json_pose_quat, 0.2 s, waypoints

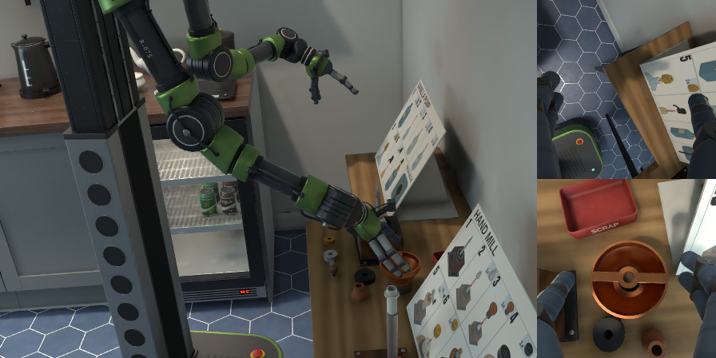R 617 -142 99, 61 9 -79, 14 -99 0, 110, tips 0 -64 146, 12 62 147, -12 62 147. L 393 570 228, 38 18 -90, 88 -37 30, 126, tips 0 75 145, 12 -74 147, -12 -74 147. Base. Camera 670 -1432 974, -23 86 -45, 97 20 -10
{"right": {"position": [0.617, -0.142, 0.099], "rotation": [0.024, -0.943, -0.067, -0.326], "gripper": 0.110, "thumb": [0.000, -0.064, 0.146], "index": [0.012, 0.062, 0.147], "middle": [-0.012, 0.062, 0.147]}, "left": {"position": [0.393, 0.570, 0.228], "rotation": [0.036, 0.799, 0.561, 0.215], "gripper": 0.126, "thumb": [0.000, 0.075, 0.145], "index": [0.012, -0.074, 0.147], "middle": [-0.012, -0.074, 0.147]}, "base": [0.000, 0.000, 0.000]}

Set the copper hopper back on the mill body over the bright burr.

{"right": {"position": [0.618, -0.141, 0.076], "rotation": [0.024, -0.943, -0.066, -0.325], "gripper": 0.102, "thumb": [0.000, -0.061, 0.146], "index": [0.012, 0.059, 0.147], "middle": [-0.012, 0.059, 0.147]}}
